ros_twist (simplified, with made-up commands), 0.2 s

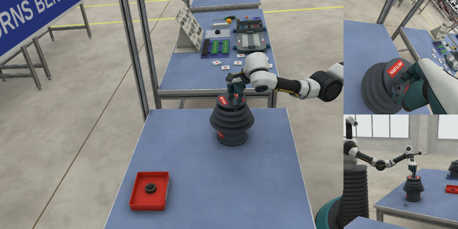R 608 -342 226, 0 0 -100, 11 -99 0, 11, tips 15 29 124, 15 65 125, 7 45 63, -10 43 56, -22 42 51. Base. Camera 1152 620 923, -22 -80 -56, -93 34 -12

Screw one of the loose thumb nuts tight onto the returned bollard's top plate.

twist: {linear: {x: -0.005, y: -0.001, z: -0.002}, angular: {x: -0.02, y: 0.03, z: -1.38}}
gripper: {position: 0.000}
thumb: {thumb_x: 0.000, thumb_y: 0.000, thumb_z: 0.000}
index: {index_x: 0.000, index_y: 0.000, index_z: 0.000}
middle: {middle_x: 0.000, middle_y: 0.000, middle_z: 0.000}
ring: {ring_x: 0.000, ring_y: 0.000, ring_z: 0.000}
little: {little_x: 0.000, little_y: 0.000, little_z: 0.000}
cmd_vel: {linear: {x: 0.000, y: 0.000}, angular: {z: 0.00}}
